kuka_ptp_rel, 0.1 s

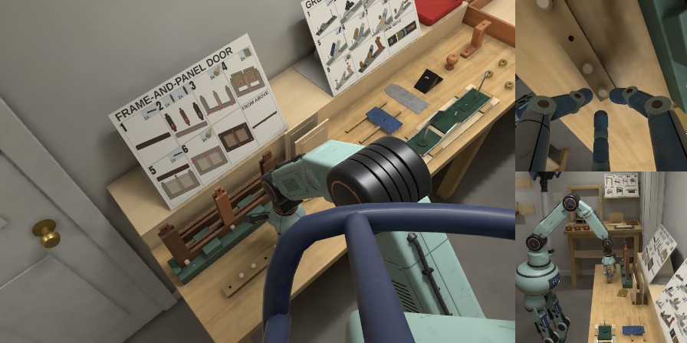R joints -15 37 106 -2 34 56, 471 127 912, 0 0 -100, 77 -64 0, 24, tips 0 -20 147, 17 10 146, -17 10 146. Torso joints 322. Base. Camera 26 263 1890, 56 -11 -82, -32 -94 -10

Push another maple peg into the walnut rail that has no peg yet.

PTP_REL {A1 -0.16, A2 1.26, A3 -1.53, A4 -0.39, A5 1.42, A6 0.48}
GRIP(24.4)
